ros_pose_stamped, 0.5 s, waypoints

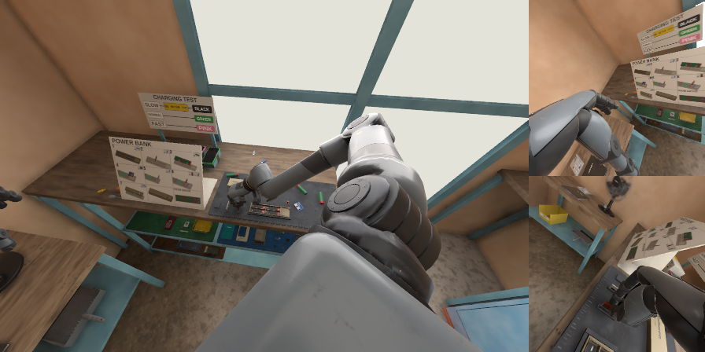R 490 -269 900, -1 0 -100, 80 60 -1, 0, tips 17 40 123, 24 54 125, 6 54 124, -13 40 62. L 538 176 1288, 0 0 -100, -100 0 0, 96, tips 17 13 122, 29 -106 123, 6 -107 125, -18 -107 121. Base. Head -44 49. Camera 107 -55 1579, 47 -46 -75, -70 -72 0
right_pose: {position: {x: 0.4899, y: -0.2688, z: 0.8997}, orientation: {x: -0.445, y: -0.896, z: 0.001, w: 0.004}}
right_gripper: {position: 0.0000}
right_thumb: {thumb_x: 0.0169, thumb_y: 0.0403, thumb_z: 0.1230}
right_index: {index_x: 0.0241, index_y: 0.0542, index_z: 0.1250}
right_middle: {middle_x: 0.0056, middle_y: 0.0540, middle_z: 0.1240}
right_ring: {ring_x: -0.0132, ring_y: 0.0405, ring_z: 0.0619}
left_pose: {position: {x: 0.5384, y: 0.1757, z: 1.2881}, orientation: {x: 0.707, y: -0.707, z: 0.000, w: 0.000}}
left_gripper: {position: 0.0960}
left_thumb: {thumb_x: 0.0169, thumb_y: 0.0127, thumb_z: 0.1220}
left_index: {index_x: 0.0291, index_y: -0.1060, index_z: 0.1235}
left_middle: {middle_x: 0.0056, middle_y: -0.1069, middle_z: 0.1246}
left_ring: {ring_x: -0.0180, ring_y: -0.1070, ring_z: 0.1210}
base: {forward: 0.0000, left: 0.0000, turn_left: 0.000}
head: {pan: -0.774, tilt: 0.854}

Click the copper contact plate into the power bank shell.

right_pose: {position: {x: 0.4173, y: -0.3312, z: 0.9270}, orientation: {x: -0.449, y: -0.889, z: 0.087, w: -0.011}}
right_thumb: {thumb_x: 0.0188, thumb_y: 0.0535, thumb_z: 0.1180}
right_index: {index_x: 0.0231, index_y: 0.0454, index_z: 0.1218}
right_middle: {middle_x: 0.0056, middle_y: 0.0477, middle_z: 0.1211}
right_ring: {ring_x: -0.0132, ring_y: 0.0410, ring_z: 0.0585}
left_pose: {position: {x: 0.5379, y: 0.1761, z: 1.2884}, orientation: {x: 0.707, y: -0.707, z: 0.000, w: 0.000}}
base: {forward: -0.0003, left: 0.0000, turn_left: -0.001}
